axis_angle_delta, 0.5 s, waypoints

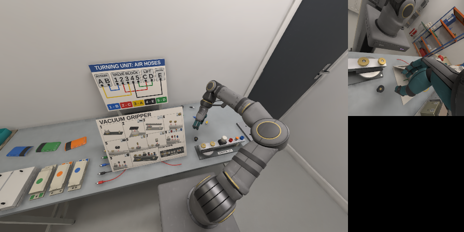R 397 -87 1006, 0 0 -100, -59 80 0, 36, tips 13 15 105, 18 63 106, 3 64 106. Base. Camera 18 141 1518, 68 -15 -72, -21 -98 0

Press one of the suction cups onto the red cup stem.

position: -0.1 -0.1 -6.2; gripper: 3.6; thumb: 0.0 0.0 0.1; index: 0.0 0.0 0.0; middle: 0.0 0.0 0.0
base: 0.0 0.0 0.0
